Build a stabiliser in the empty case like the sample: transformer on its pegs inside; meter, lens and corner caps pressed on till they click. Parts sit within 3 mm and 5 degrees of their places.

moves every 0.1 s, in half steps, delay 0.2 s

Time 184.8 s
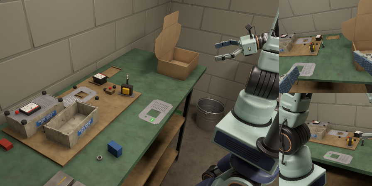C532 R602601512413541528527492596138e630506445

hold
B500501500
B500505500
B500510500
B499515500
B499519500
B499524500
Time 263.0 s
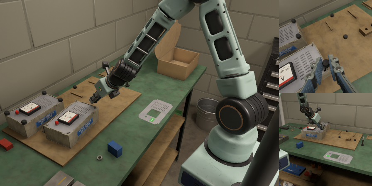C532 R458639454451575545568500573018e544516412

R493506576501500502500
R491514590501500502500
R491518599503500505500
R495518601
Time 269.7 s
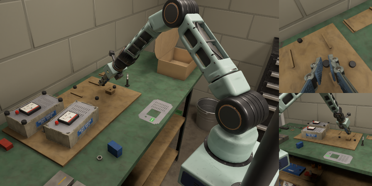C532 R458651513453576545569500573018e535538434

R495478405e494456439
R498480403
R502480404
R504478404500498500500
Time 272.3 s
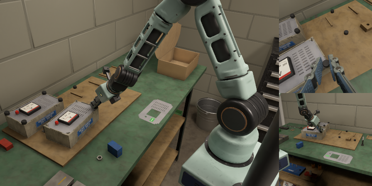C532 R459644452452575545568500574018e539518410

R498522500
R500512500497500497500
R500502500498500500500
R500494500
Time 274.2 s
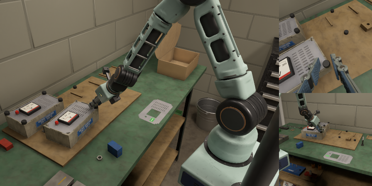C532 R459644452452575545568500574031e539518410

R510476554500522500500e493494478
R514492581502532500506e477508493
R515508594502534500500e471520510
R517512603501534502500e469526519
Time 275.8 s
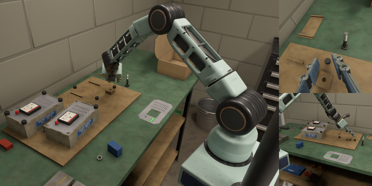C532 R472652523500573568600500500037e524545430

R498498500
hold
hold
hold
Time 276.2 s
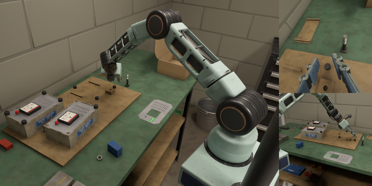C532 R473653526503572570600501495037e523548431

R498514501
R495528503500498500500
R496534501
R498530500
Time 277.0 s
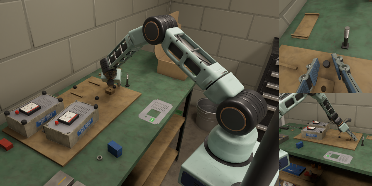C532 R473661526503572570600501496037e520553433

hold
hold
hold
R500500500500500498462
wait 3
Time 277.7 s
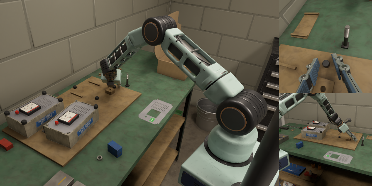C532 R473662526503572570600500496035e520554433

hold
hold
hold
hold
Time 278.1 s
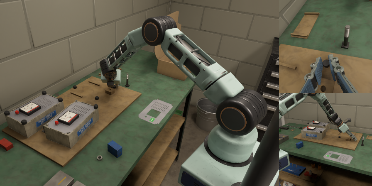C532 R472662526503572570600500496018e520554433

R499488498
R494462492500496500500
R482446473500488500500
R467444449502476500500
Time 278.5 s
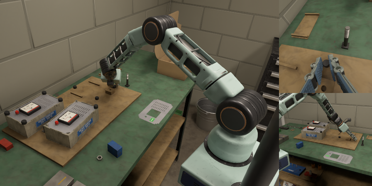C532 R472660526503571570600500496018e520553432

R452452431502468500500
R446460422502468500500
R444468415502468500500
R444474413500468500500
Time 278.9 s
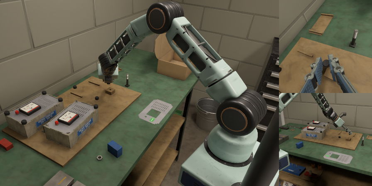C532 R464648514489570570599500516018e522541425

R444478413500468500500
R447482412498468500500
R447486412498468500500
R445488409498466500500
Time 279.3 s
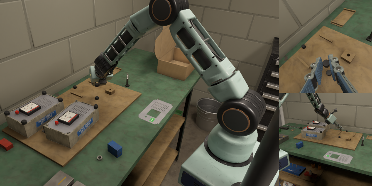C532 R451642495472570566592500539018e523532416

R447490410498466500500
R450490414496466499500
R458492426496466499500
R469496448498472500500
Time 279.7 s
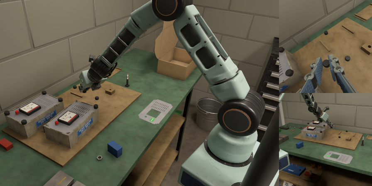C532 R440640475457571556579500561018e524527410

R481498469500482500500
R493498488500492500500
R499500498
R500500500
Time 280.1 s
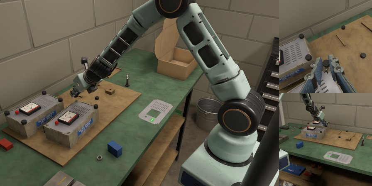C532 R434639465448571547567500574018e526525409

hold
hold
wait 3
R504506491
R508512483
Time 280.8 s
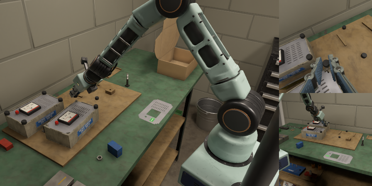C532 R434639465448572547567500574018e526525409

R507516489
R503520497
R500522500498500500500
R500522500
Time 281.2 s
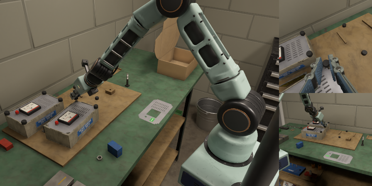C532 R435641463448571547567500574018e527526410

R500522500499500498500
R500532500495500495500
R500534500
hold
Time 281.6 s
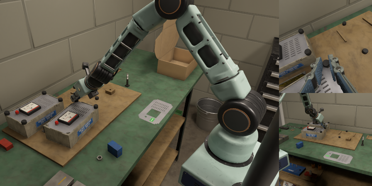C532 R435643463448571547567500574018e525528412

R500524500497500497500
R500512500499500498500
R500502500
R500494500500500500500
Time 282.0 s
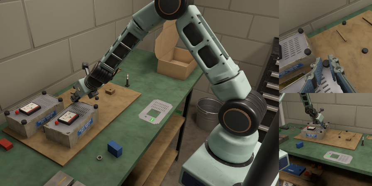C532 R435644463449572547568500574018e525528412

R500492500
hold
hold
hold
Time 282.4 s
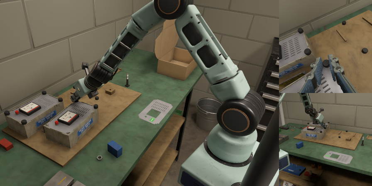C532 R435644463449572547568500574018e526527411

hold
R500496500
R500500500
hold
R500500500500498502513
hold
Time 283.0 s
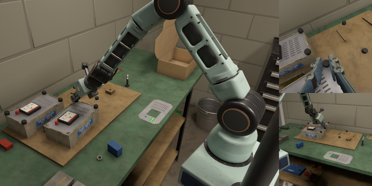C532 R435644462449572547568500574018e525527412

R500502500500500500500
hold
R502500500
R500486510
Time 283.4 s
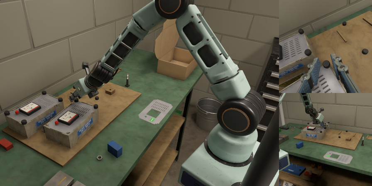C532 R435643463448571547567500574031e526527412

R495474523500496500500
R482484551500492502500
R475504580501492502506
R470518594501492502500
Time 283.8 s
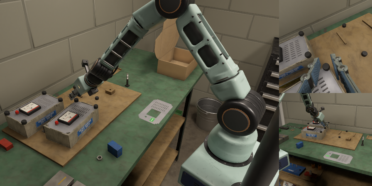C532 R434641465448571546566500575031e527526411

R470518592501492502500
R472516594501494502500
R472518596
R470520594501502502500
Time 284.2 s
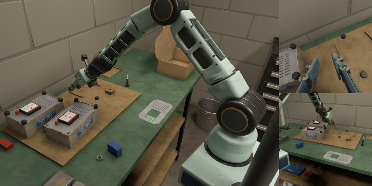C532 R428643484444570544562500579037e524534420

R470518592503504503500
R474520595503510503500
R475524591503514503500
R475526572503512503500
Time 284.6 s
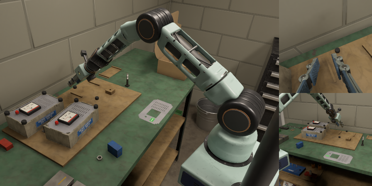C532 R423647504443570544562500579037e513549421

R481524553501508502500
R492514527501504502500
hold
hold
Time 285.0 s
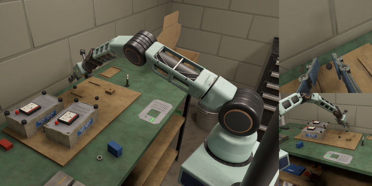C532 R418652520446569549567500574037e505568422

hold
hold
R499516498
R499530496
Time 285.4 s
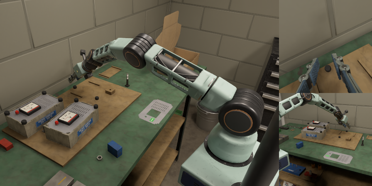C532 R418652521446568550568500573037e505569423

R501536496
R500530498
R500526500
R500520500
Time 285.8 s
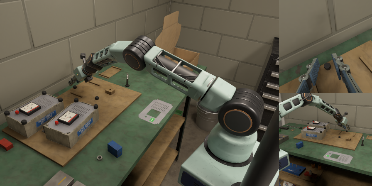C532 R418658521446568550568500573037e504571424

R500510500
hold
hold
hold
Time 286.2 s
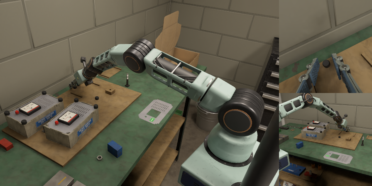C532 R418662521446568550568500573037e505574425

hold
R500500500500500500462
hold
hold
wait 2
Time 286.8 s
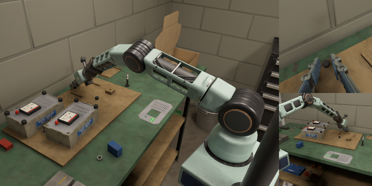C532 R418662521446568550568500573024e505574425

hold
hold
hold
R501486496
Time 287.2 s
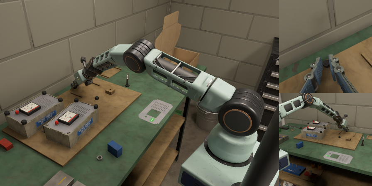C532 R418662521446568550568500573019e505574425

R499460487
R498440467500498500500
R496436436
R494440412502498500500
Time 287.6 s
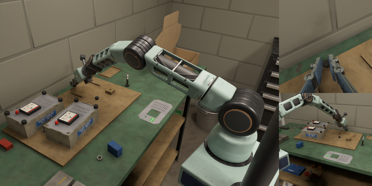C532 R418656519446568550568500574018e505570424

R494448404502496500500
R494458400500494498500
R495462396499494498500
R496468394498494500500
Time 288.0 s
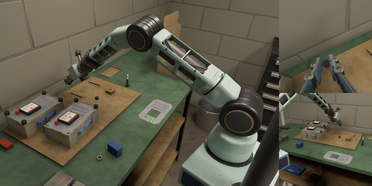C532 R416644500444566549566500575018e507551415

R496472394500494500500
R497476397500492500500
R497480390498490500500e519456455
R498484393499490498500e515464454
